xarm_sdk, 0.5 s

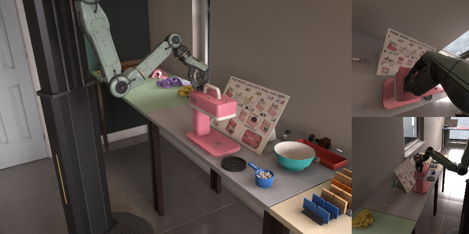R 344 425 1071, -1 1 -100, 89 46 0, 9, tips 19 36 148, 21 76 150, 8 53 78, -13 50 70. Base. Camera 1038 -949 1549, -48 79 -39, 86 51 -3
arm.set_servo_cartesian([343.7, 425.0, 1070.8, -179.9, -0.5, 117.6])
arm.set_gripper_position(70)
arm.move_thumb(19.3, 35.8, 148.5)
arm.move_index(20.8, 75.9, 149.6)
arm.move_middle(8.2, 52.9, 78.4)
arm.move_ring(-13.4, 50.0, 70.1)
base.move(0.0, 0.0, 0.0)

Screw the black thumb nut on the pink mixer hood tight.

arm.set_servo_cartesian([343.5, 427.1, 1070.7, -179.8, 0.0, 117.4])
arm.set_gripper_position(79)
arm.move_thumb(19.5, 34.7, 148.4)
arm.move_index(20.6, 76.5, 149.1)
arm.move_middle(8.2, 53.9, 77.6)
arm.move_ring(-13.4, 50.3, 69.0)
